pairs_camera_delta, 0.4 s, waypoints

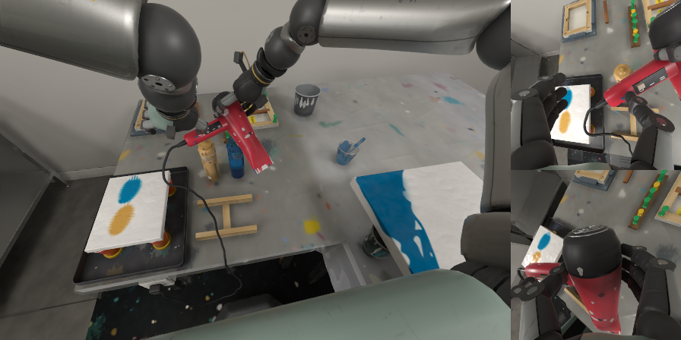R -72 -176 591, -56 33 76, 68 -35 65, 71, tips 0 -47 145, 23 41 146, 0 42 146, -23 42 147. L -196 -110 497, -33 5 94, 94 14 32, 89, tips 0 54 145, 23 -52 147, 0 -52 147, -23 -53 147. Base. Camera 647, 0 -63 -78

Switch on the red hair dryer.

R: position x=+1 y=-1 z=-1 rotation rx=-0.4 ry=-0.1 rz=+0.2 grip=-15 thumb thumb_x=+0 thumb_y=+33 thumb_z=-6 index index_x=+0 index_y=-20 index_z=-3 middle middle_x=+0 middle_y=-19 middle_z=-3 ring ring_x=+0 ring_y=-17 ring_z=-2 | L: position x=+7 y=-6 z=+14 grip=+1 thumb thumb_x=+0 thumb_y=+1 thumb_z=+0 index index_x=+0 index_y=+0 index_z=+0 middle middle_x=+0 middle_y=+0 middle_z=+0 ring ring_x=+0 ring_y=+0 ring_z=+0 | base forward=+0 left=+0 turn_left=+0.0
